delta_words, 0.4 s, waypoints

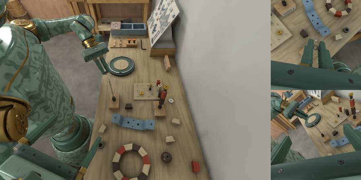R -147 313 103, 26 33 91, 89 28 -35, 110. L -142 445 435, 42 74 -52, -77 -1 -63, 12. Base. Camera 705, 0 81 59, 100 0 0

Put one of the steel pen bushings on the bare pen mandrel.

R right 0 L right 11 down 5 near 17 close 4 B500500500
